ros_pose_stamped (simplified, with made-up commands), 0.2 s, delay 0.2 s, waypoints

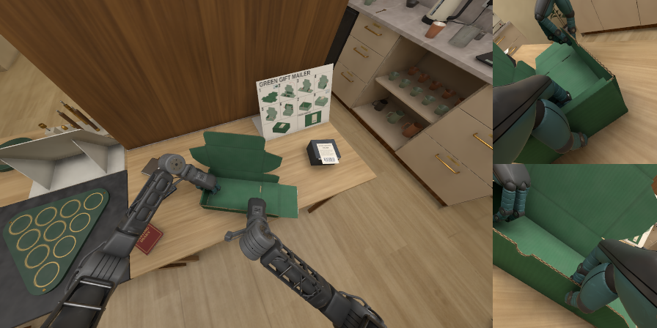R 391 -26 836, 9 -1 -100, 99 -11 9, 0, tips 16 38 124, 22 51 126, 4 52 124, -13 51 122. L 493 166 806, 3 2 -100, 15 99 3, 17, tips 16 -30 125, 23 -61 124, 6 -63 123, -11 -48 61. Base. Head 0 60. Camera 227 0 1505, 50 0 -87, 0 -100 0
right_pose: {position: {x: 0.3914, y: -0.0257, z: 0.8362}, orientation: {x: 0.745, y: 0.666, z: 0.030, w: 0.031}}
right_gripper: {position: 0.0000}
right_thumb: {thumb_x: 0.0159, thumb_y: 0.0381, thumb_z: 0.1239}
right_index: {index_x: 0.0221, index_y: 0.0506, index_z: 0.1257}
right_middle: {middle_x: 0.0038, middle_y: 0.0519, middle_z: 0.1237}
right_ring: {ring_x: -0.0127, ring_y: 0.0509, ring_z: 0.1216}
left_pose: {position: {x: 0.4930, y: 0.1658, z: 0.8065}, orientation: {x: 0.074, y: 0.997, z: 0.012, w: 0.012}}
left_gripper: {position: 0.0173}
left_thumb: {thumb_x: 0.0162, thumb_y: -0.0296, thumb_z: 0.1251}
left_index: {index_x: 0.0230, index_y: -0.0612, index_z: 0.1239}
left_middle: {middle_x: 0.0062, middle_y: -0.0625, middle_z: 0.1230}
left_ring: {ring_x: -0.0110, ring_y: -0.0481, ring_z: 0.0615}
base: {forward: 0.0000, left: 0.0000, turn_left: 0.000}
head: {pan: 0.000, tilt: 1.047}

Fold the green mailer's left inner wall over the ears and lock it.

right_pose: {position: {x: 0.3892, y: -0.0277, z: 0.8286}, orientation: {x: 0.743, y: 0.668, z: 0.024, w: 0.032}}
right_thumb: {thumb_x: 0.0168, thumb_y: 0.0530, thumb_z: 0.1184}
right_index: {index_x: 0.0200, index_y: 0.0397, index_z: 0.1216}
right_middle: {middle_x: 0.0040, middle_y: 0.0500, middle_z: 0.1224}
right_ring: {ring_x: -0.0123, ring_y: 0.0485, ring_z: 0.1207}
left_pose: {position: {x: 0.4906, y: 0.1695, z: 0.7935}, orientation: {x: 0.067, y: 0.998, z: 0.001, w: 0.003}}
left_gripper: {position: 0.0020}
left_thumb: {thumb_x: 0.0161, thumb_y: -0.0480, thumb_z: 0.1198}
left_index: {index_x: 0.0227, index_y: -0.0610, index_z: 0.1236}
left_middle: {middle_x: 0.0062, middle_y: -0.0620, middle_z: 0.1230}
left_ring: {ring_x: -0.0108, ring_y: -0.0456, ring_z: 0.0606}
base: {forward: -0.0002, left: 0.0005, turn_left: 0.000}
head: {pan: -0.002, tilt: 1.047}
